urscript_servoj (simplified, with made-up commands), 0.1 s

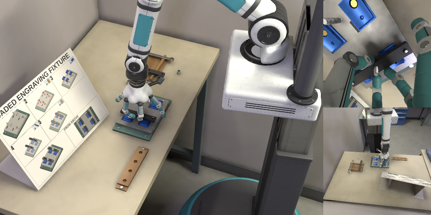R joints -4 49 120 2 11 -77, 471 30 55, 0 1 -100, 21 98 1, 26, tips 0 -22 147, 90 -29 145, 13 17 147, -12 17 146, -100 -33 140. Torso joints 874. Base. Camera 157 1304 1364, 13 -70 -70, -98 -18 1
servoj([-0.0657, 0.8468, 2.0926, 0.0401, 0.1983, -1.3357])
rq_move(212)
set_thumb([0.000, -0.022, 0.147])
set_index([0.090, -0.029, 0.145])
set_middle([0.013, 0.017, 0.147])
set_ring([-0.012, 0.017, 0.146])
set_little([-0.100, -0.033, 0.140])
set_torso([0.874])
set_base([0.000, 0.000, 0.0000])

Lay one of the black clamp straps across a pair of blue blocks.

servoj([-0.0653, 0.8166, 2.1060, 0.0377, 0.2149, -1.3334])
rq_move(195)
set_thumb([0.000, -0.027, 0.147])
set_index([0.102, -0.033, 0.137])
set_middle([0.015, 0.021, 0.147])
set_ring([-0.016, 0.021, 0.146])
set_little([-0.107, -0.035, 0.135])
set_base([0.000, 0.000, -0.0002])
